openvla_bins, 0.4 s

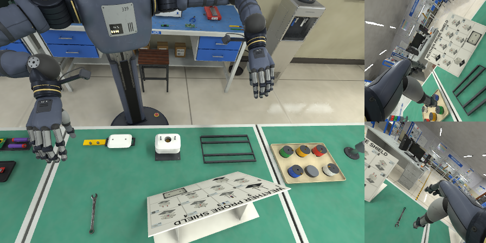R -329 66 490, 6 85 52, 24 49 -84, 91, tips 15 -6 125, 21 98 127, 4 100 125, -13 101 121, -28 100 105. L 269 -124 637, 20 81 55, 13 -58 81, 92, tips 15 6 124, 21 -101 125, 4 -100 126, -12 -101 122, -27 -97 106. Camera 763, 8 -59 -80

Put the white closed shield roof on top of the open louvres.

129 126 141 129 130 129 242 128 128 128 128 128 128 128 128 128 128 128 128 128 128 128 128 128 128 128 128 128 242 128 128 128 128 128 128 128 128 128 128 128 128 128 128 128
